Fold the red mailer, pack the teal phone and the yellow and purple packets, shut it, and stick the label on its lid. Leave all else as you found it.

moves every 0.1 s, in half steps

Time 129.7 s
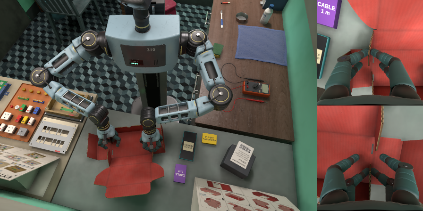C561 R434749329507595470402500478043t519469631i519529632m481507629r481493629e366682385 L488742321503595470401500490000t519507630i519492630m481474631r481531631e560676354

Lt500489495
Lt500487494
Lt500485494
hold
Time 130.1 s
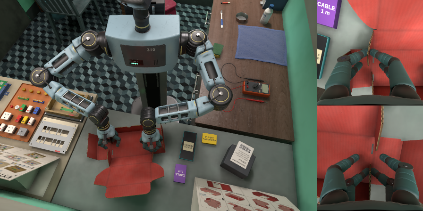C561 R434749329507595470402500478043t519469631i519529632m481507629r481493629e366682385 L488742321503595470401500490000t519505630i519491631m481474631r481531631e560676354

hold
hold
hold
L498500506
L496500511
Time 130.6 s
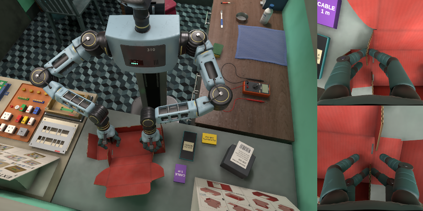C561 R434749329507595470402500478043t519469631i519529632m481507629r481493629e366682385 L488742321503595470401500490000t519503630i519489631m481474631r481531631e560676354

L494502517
L492502521
L492504521
L492506521
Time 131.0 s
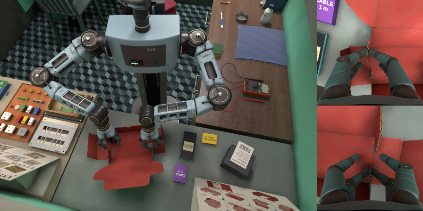C561 R434749329507595470402500478043t519469631i519529632m481507629r481493629e366682385 L487742324503595470401500490000t519502630i519489631m481474631r481531631e559676353

L492506521
L492508521
L492510521
L492510521
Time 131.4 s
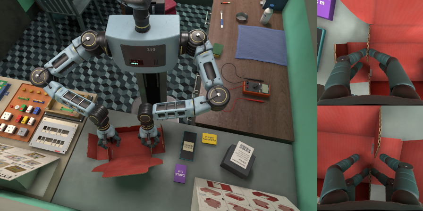C561 R434749329507595470402500478043t519469631i519529632m481507629r481493629e366682385 L485743327503595469401500490000t519502629i519488631m481474631r481531631e558677353

L495512519
L497512520
L499514519
L499514519
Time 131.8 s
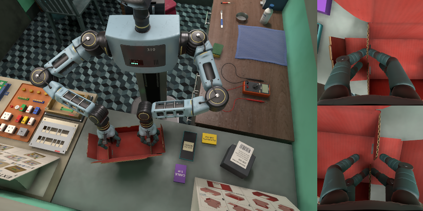C561 R434749329507595470402500478043t519469631i519529632m481507629r481493629e366682385 L484745330504595469401500490000t519502629i519488632m481474631r481531631e557678353

L500514517
L499514515
L500514513
L500512511
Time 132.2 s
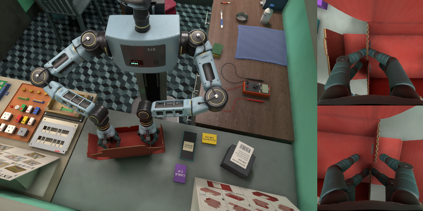C561 R434749329507595470402500478043t519469631i519529632m481507629r481493629e366682385 L484747333504595469401500490000t519501629i519488632m481474631r481531631e557679353

L501510509
hold
hold
hold
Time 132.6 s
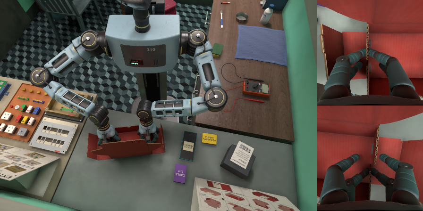C561 R434749329507595470402500478043t519469631i519529632m481507629r481493629e366682385 L484748333504595469401500490000t519501629i519488632m481474631r481531631e556680353

R501502503500506500500
R499502502498512499500
R499502502498518499500
R499502502500518500500
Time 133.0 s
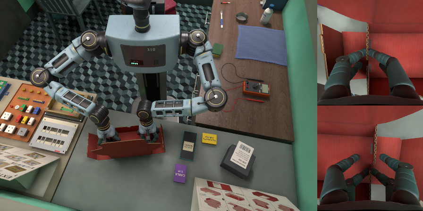C561 R434749329505595469401500484043t519469631i519529632m481507629r481493629e367682385 L484748334504595469401500490000t519501629i519488632m481474631r481531631e556680353

R499502502500514500500
hold
hold
hold
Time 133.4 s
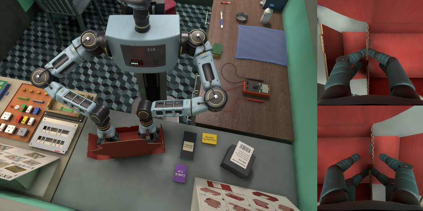C561 R433749329503595469401500490043t519469631i519529632m481507629r481493629e367683385 L484748334504595469401500490000t519501629i519488632m481474631r481531631e556680353

Rt500508500i500493499m500495498r500505498
Rt500518500i500487499m500492497r500508496
Rt500518500i500487499m500488496r500512495
Rt500519498i500488499m500487495r500514493
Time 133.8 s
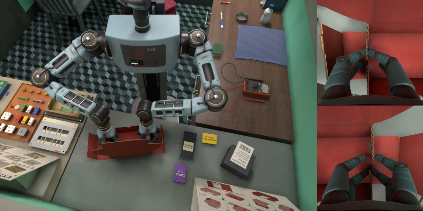C561 R433749329503595469401500490014t519486631i519517631m481507630r481493629e367683385 L484748334504595469401500490000t519501629i519488632m481474631r481531631e556680353

Ri500488498m500486494r500515493
Ri500488497m500484491r500516491
hold
Rt500503498i500487496
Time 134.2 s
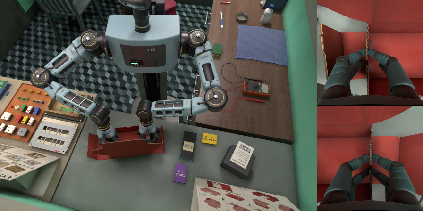C561 R433749329503595469401500490000t519494630i519510630m481507630r481493629e367683385 L484748334504595469401500490000t519501629i519488632m481474631r481531631e556680353

hold
hold
Rt500505498m500493497r500506497
Rt499509497m500489495r500509496
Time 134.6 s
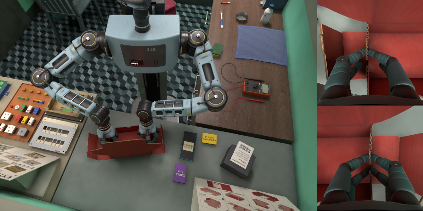C561 R433749329503595469401500490000t519493630i519507630m481507630r481493629e367683385 L484748334504595469401500490000t519501629i519488632m481474631r481531631e556680353

R494502500m500485493r500513495 L494502498
R481502495m500484492r500514494 L481502493
R466502489i500489495r500515493 L466502487
R457502484r500516492 L460502483
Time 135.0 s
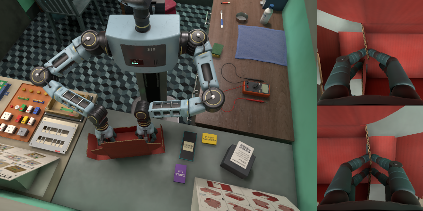C561 R430749328504595469401500490000t518494631i519508631m481507629r481493630e366682386 L480748332504595470401501490000t519501629i519487632m481474631r481531631e554680353

R454502481 L456502481
R453502482 L455500483499502502500t499504500
R466500489 L466500489t499506500
R486500497 L486500497t499507500
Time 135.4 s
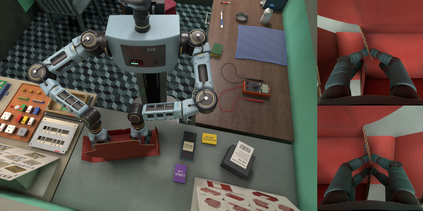C561 R423750325504595469401500490000t518494631i519508631m481507629r481493630e364680389 L473748330503595470400500490000t519508630i519492630m481473631r481531631e547681352

R501500503 L503500503t499501499
Lt499495498
Li500508496
hold
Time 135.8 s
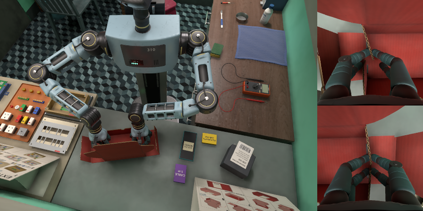C561 R424749325503595469401500490000t518494631i519508631m481507629r481493630e364680389 L474749330503595469400500490000t518510630i519494630m481473631r481531631e547681352

hold
hold
R503504503 Lt500496499i500506497
L502492501t500499500i500502499
L502464501t500501500i500499500m500499500r500501500
